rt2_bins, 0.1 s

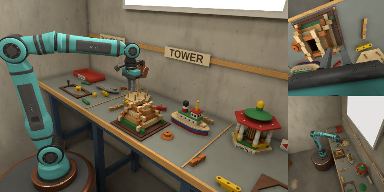R 528 -55 187, 1 -3 -100, -35 94 -3, 26. Base. Camera 155 -1129 636, 36 85 -40, 93 -38 4

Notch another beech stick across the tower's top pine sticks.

0 122 145 126 129 129 126 194 128 128 128
